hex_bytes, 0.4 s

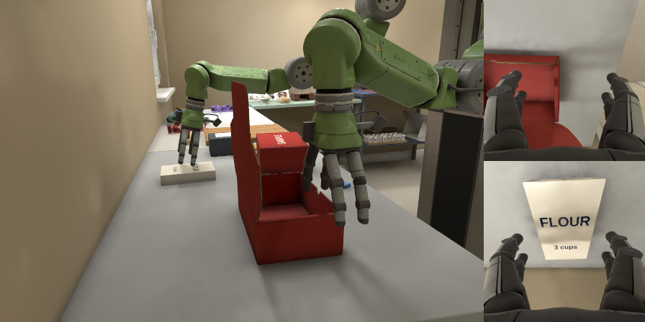R -191 269 1030, -25 97 -5, 19 0 -98, 126, tips 18 -73 147, 18 73 147, -18 73 147, -18 -73 147. L 143 224 524, 1 100 -1, 15 -1 -99, 126, tips 18 74 146, 18 -74 146, -18 -73 146, -18 74 146. Base. Camera 346, -1 28 96, 100 4 0

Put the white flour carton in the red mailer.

8448118E480080080000080080080080080080080080080080080080080780D801800800800000800800800800800800800800800800800800800800800
